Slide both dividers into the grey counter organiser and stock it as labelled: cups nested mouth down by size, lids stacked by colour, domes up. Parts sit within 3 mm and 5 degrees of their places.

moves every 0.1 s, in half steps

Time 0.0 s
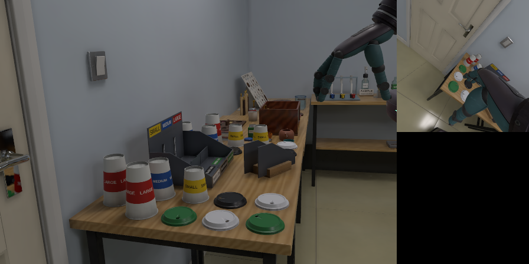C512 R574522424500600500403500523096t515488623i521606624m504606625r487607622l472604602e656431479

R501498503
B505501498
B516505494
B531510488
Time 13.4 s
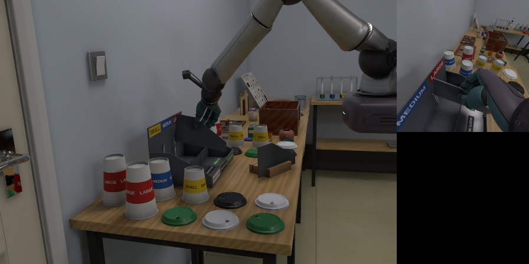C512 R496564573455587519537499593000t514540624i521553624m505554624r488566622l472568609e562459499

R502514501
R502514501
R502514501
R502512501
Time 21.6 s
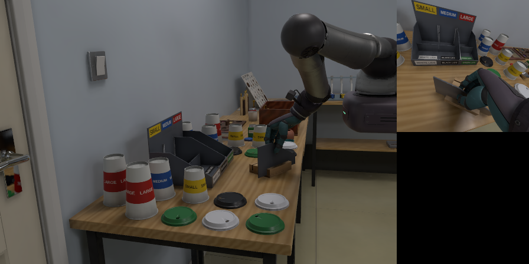C512 R560582541476593474434504575003t516539624i521558626m504556624r488566622l472568609e562492467

Ri499492499
Rt500502500m501495499
Rt500504500i500496499m500494498
Rt500507499i500495498m500492498
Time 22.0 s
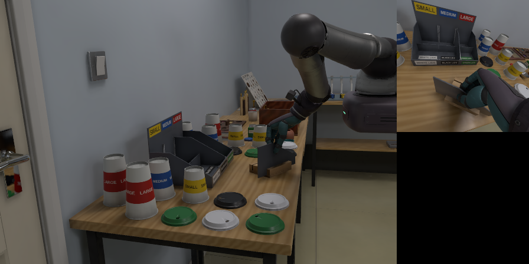C512 R560582541476593474434504575000t516538625i521553625m504553624r488566622l472568609e562492467

Rt500510498i500494497m500492497
Rt500512496i499494497m500492496
R502500501t500515494i499494497m500493495
hold
hold
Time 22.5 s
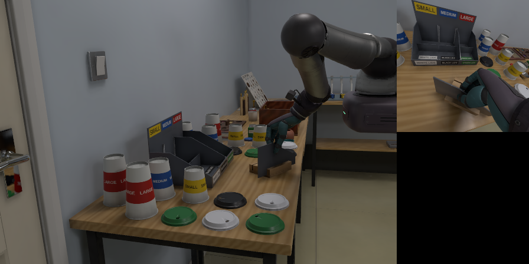C512 R560582541476593474434504575000t515539625i520552624m503552624r487566622l472568609e562492467

hold
R502480501
R501460503e517456496
R495436502499506502500e537422486
R484424502498516504500e563398475
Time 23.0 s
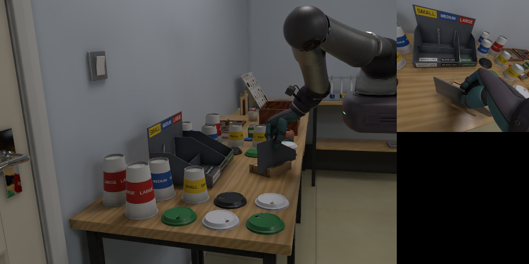C512 R559578542475593474434504575000t515539624i520552624m503552624r487566622l472568609e564487466

R459426504498526505500e584386467
R432438505497536507500t498503499i500498500m502501500e593392467
R409452508499542508500t498505498i501497500m502502500e589406476
R394460508499546508500t499507497i501496499m502502500e576418492
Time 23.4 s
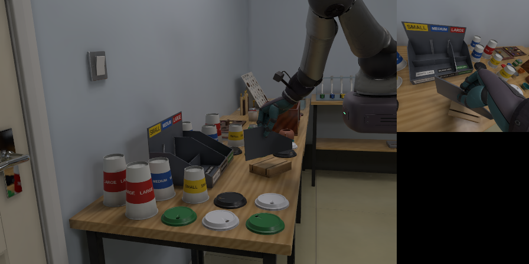C512 R550567542468592477448503585000t514539624i521553625m504554624r487566622l472568609e577469461

R387464509499546508500t499509496i501494498m502499499e557424510
R382466510499548508500t500511496i500494497m501496499
R382466510499548508500t500513496i498493497m500493498
R382466510500548509500
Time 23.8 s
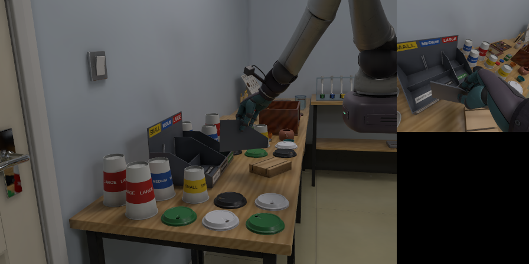C512 R530562544459590486472503596000t514539624i522552624m506555625r487566622l472568609e585456465

R382464510500548509500
R382466510499548508500
R385468509499548508500
R389472508499546508500t499504499i501499499m498497498e457498558
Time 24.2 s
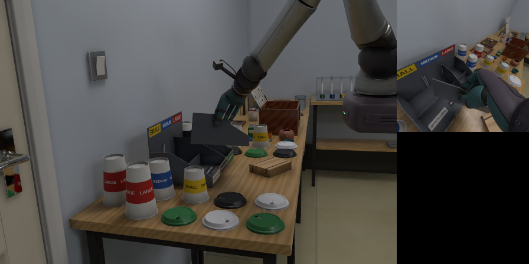C512 R510556546453588497499502600000t514540624i520553625m506554625r487566622l472568609e582449477

R396488507499542508500t499505498i501498499m498495497e447522540
R405502507499538508500t500507497i501497498m499494495
R425512507498530505500t500510496i500495498m500494495
R447512505498522504500t501512496i499494498m501494496
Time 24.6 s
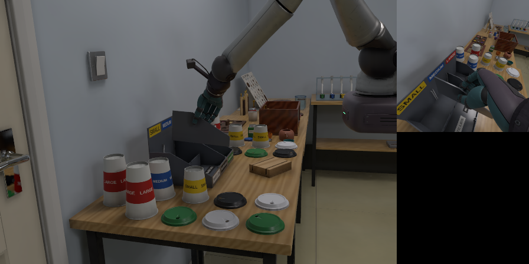C512 R494556548450586508521503598000t513539624i522553624m503552622r487566622l472568609e574453483

R468510503498514504500t502515495i498493498m501494498
R483504504
R493502501499504502500
hold
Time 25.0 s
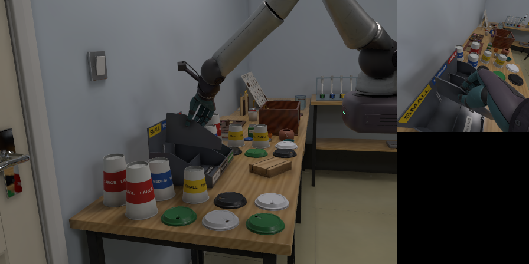C512 R489557548449586511527504596000t514539624i520553625m503552623r487566622l472568609e570456484

hold
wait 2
R502498501502500501500
R499498502505498504500
R499498502507498505500
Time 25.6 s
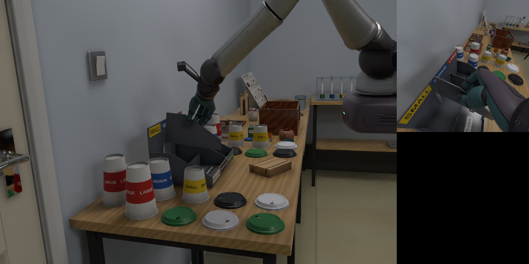C512 R489557548449585511527503596000t514539624i520553625m503552623r487566622l472568609e570457483

R500500500508496506500
R500500500508496506500
R498500499508496506500
R499502502508496506500
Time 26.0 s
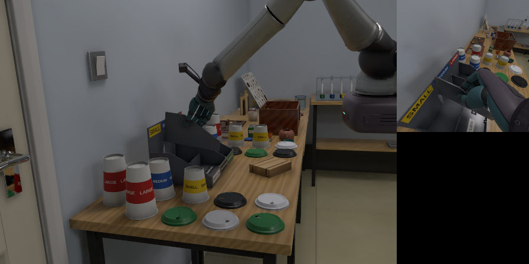C512 R488557548446583514525500597000t514539624i520553625m503552623r487566622l472568609e570460479

R501508503
R501510503
R502512501
R502514501
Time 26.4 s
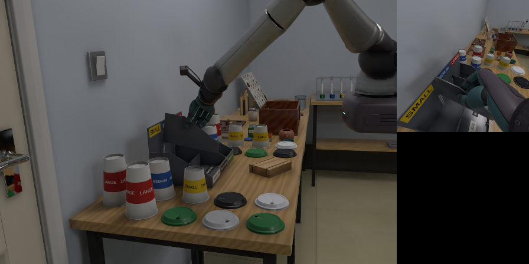C512 R488559549445582516524498597000t514539624i520553625m503552623r487566622l472568609e570463476

R504514502
R504514502
R504514502
R504514502
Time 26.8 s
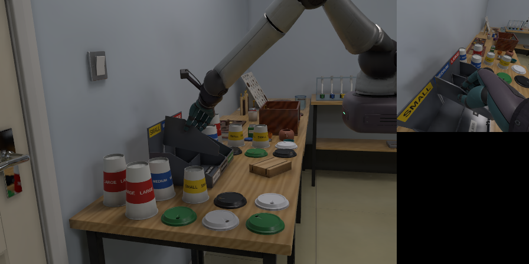C512 R488561548445582515524498597000t514539624i520553625m503552623r487566622l472568609e569465475

R502512501
R502512501
R502512501
R504514502
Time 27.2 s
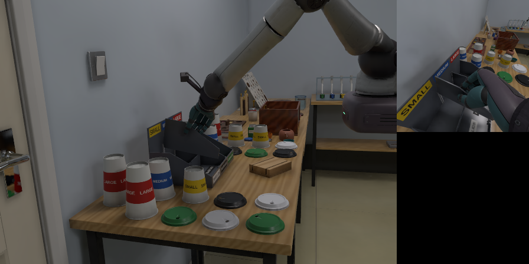C512 R488564548445582516524498597000t514539624i520553625m503552623r487566622l472568609e568467475

R504514502
R504514502
R502514501
R502514501
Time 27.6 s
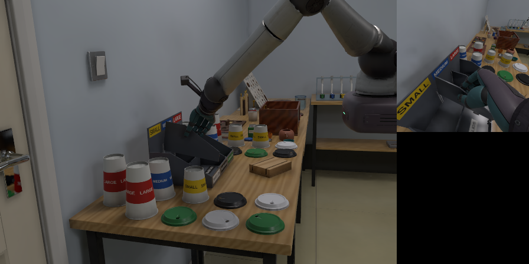C512 R488566548445582516524498597000t514539624i520553625m503552623r487566622l472568609e567469474

R502514501
R504512502
R502512501
R502512501
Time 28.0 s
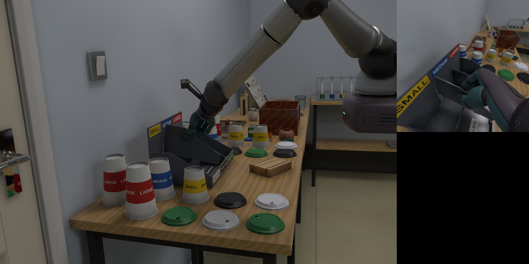C512 R488569548445582516524498597000t514539624i520553625m503552623r487566622l472568609e566471473

R501514503
R501514503498500499500
R501514503
R499512502497500497500
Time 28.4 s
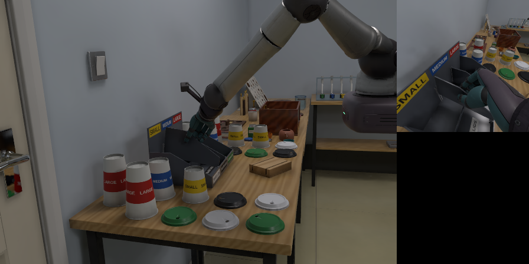C512 R488571549445582515524498597000t514539624i520553625m503552623r487566622l472568609e565473474

R497512501499500493500
R495510502498500490500
R494510504498500490500
R494510504496500489500
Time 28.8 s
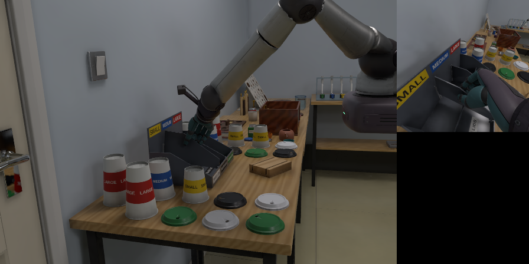C512 R487573549449585514524498597000t514539624i520553625m503552623r487566622l472568609e563473477

R496510505498500490500
R494510504497500492500
R496512505497500492500
R497512503497500492500
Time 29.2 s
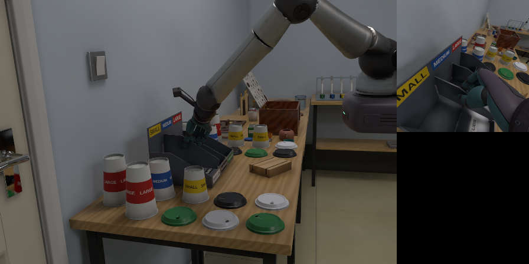C512 R486576549453587513524499597000t514539624i520553625m503552623r487566622l472568609e561472481

R497512503497500492500
R497512503497500492500
R497512501e488502523
R499512502498500495500e489504519
